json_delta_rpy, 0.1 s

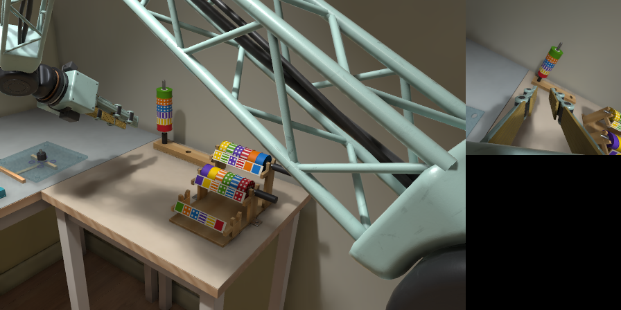R 929 -468 157, -5 -82 -57, -94 -16 31, 34. Base. Camera 100 252 596, 48 -76 -44, -83 -56 7

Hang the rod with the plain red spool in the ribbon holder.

{"arm": {"position": {"x": 11.0, "y": -7.9, "z": -7.5}, "rotation": {"roll": -2.4, "pitch": -1.8, "yaw": -2.4}}}
